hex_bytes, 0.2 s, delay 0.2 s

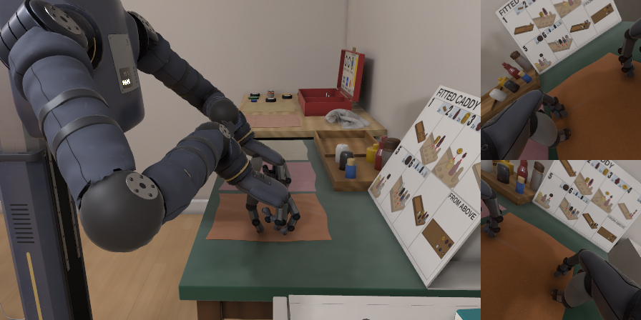R 50 384 789, 2 99 12, 100 -1 -5, 25, tips 15 27 124, 24 60 126, 7 74 125, -10 41 66, -21 39 60. L 60 385 973, 1 99 -12, -100 1 6, 23, tips 16 -27 125, 24 -62 125, 6 -68 125, -10 -40 67, -21 -39 60. Base. Camera 1150, -1 29 96, 100 3 0

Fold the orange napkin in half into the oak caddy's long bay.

8057FD807800800800D4B80080C8018017D18017F68188078008008008008008008047FE7F9800800800EB38047DE7FD80182A8017FF821801800800800800800800800800800
